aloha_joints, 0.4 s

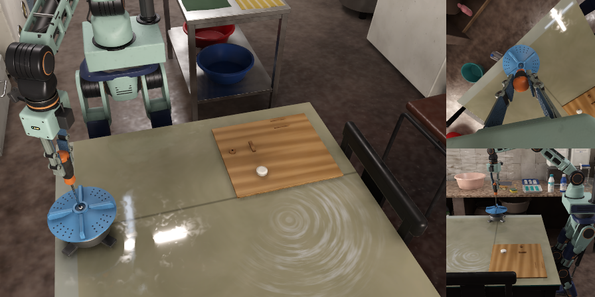R joints 5 47 -18 59 11 77 96, 631 -165 291, -3 -4 -100, -90 44 0, 31. Torso joints 404. Base. Camera 1370 12 1009, -68 20 -71, 26 96 2
[0.084, 0.812, -0.323, 1.036, 0.187, 1.337, 1.670, 0.22, 0.404, 0.000, 0.000, 0.000]

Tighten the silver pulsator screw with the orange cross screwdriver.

[0.170, 0.754, -0.144, 1.110, 0.057, 1.249, 0.837, 0.00, 0.404, 0.000, 0.000, 0.000]
